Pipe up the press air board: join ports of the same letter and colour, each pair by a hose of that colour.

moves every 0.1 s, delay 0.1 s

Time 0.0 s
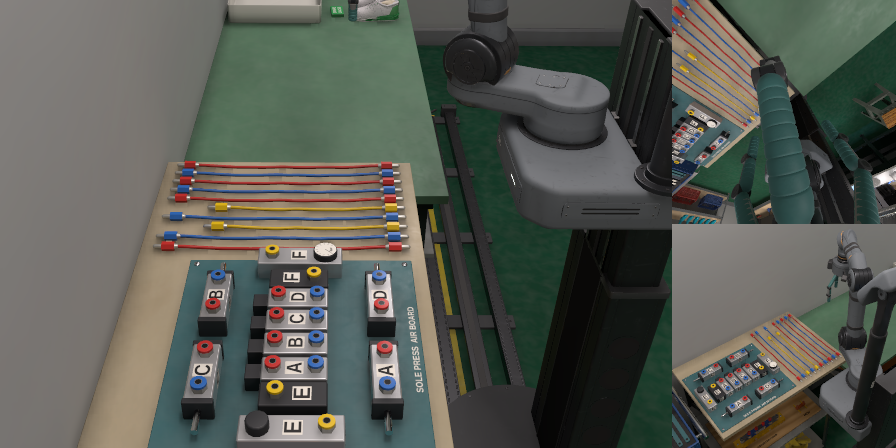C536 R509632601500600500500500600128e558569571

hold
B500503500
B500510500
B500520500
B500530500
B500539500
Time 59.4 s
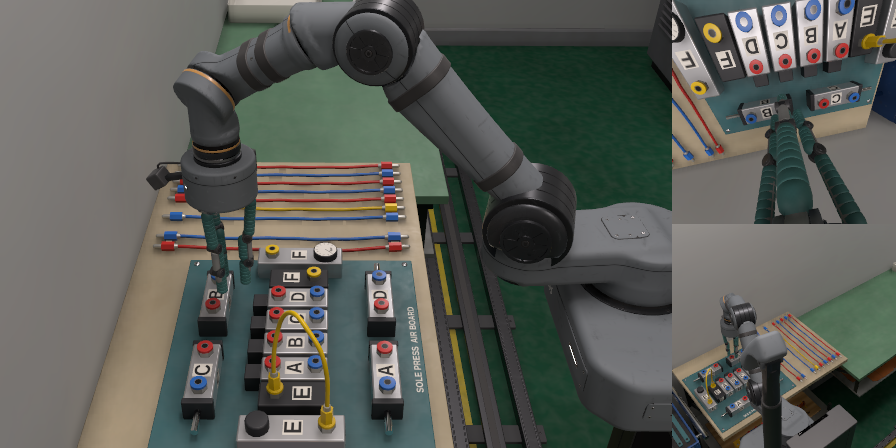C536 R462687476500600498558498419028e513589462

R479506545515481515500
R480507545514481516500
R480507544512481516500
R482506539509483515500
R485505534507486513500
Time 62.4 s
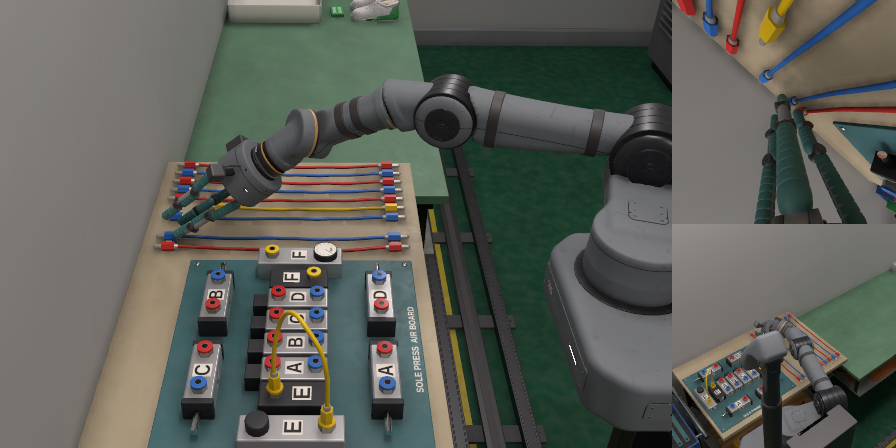C536 R432705533422562504562578498028e542639511

R498509502500501501472
R499507501
R500503501500500500500
hold
R499502499
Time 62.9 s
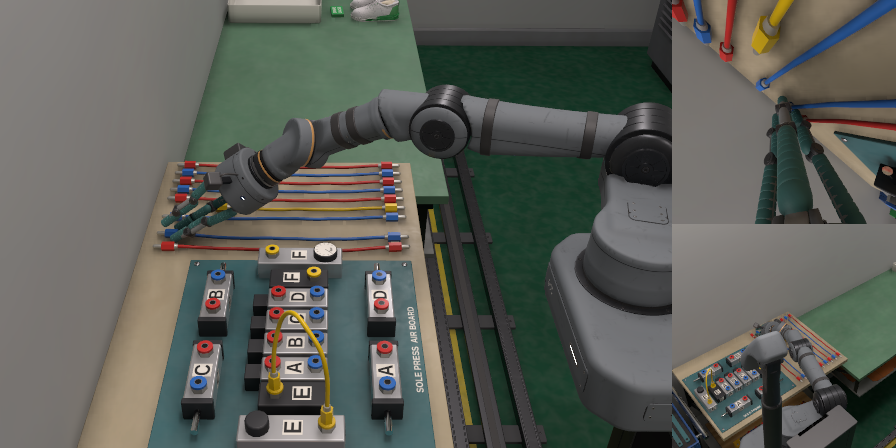C536 R431709533421561504561579497021e541643512

R498502499
hold
R499500500
R501497500
R502490498
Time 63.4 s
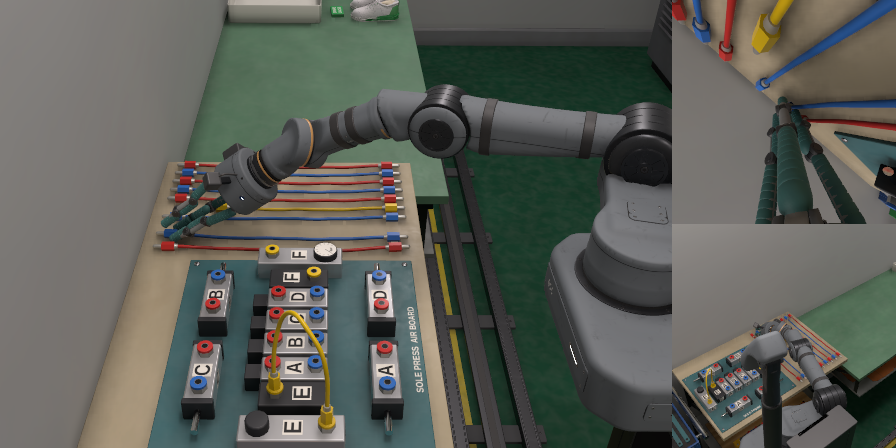C536 R431709533421562504562579498019e541642512

R503483497
R503479496
R503479497
R502487498
R500495499
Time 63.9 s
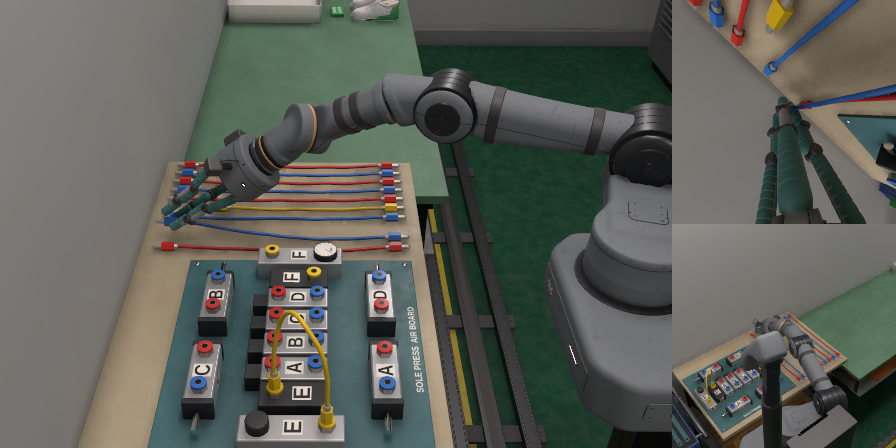C536 R432699532421562504562579498019e543634511

hold
hold
hold
hold
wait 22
R503497495501496496500
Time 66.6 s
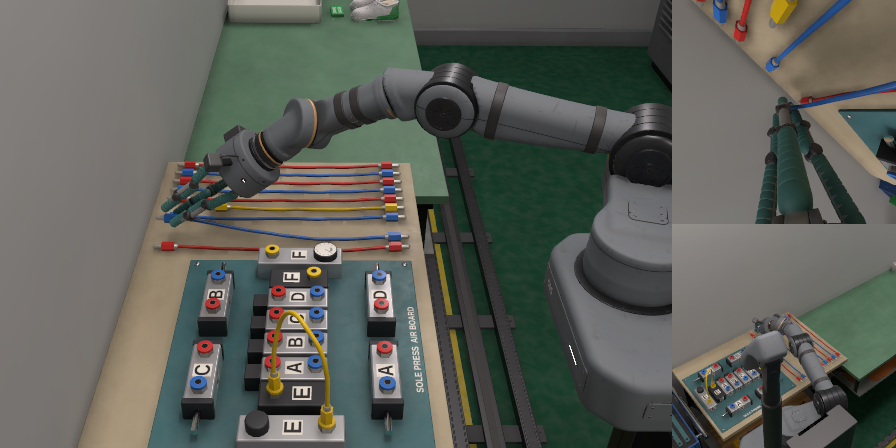C536 R432699531421562504562579497019e543634511

R506493488502491492500
R509489481503485487500
R512487476505482484500
R513486474507480483500
R514486472508480483500
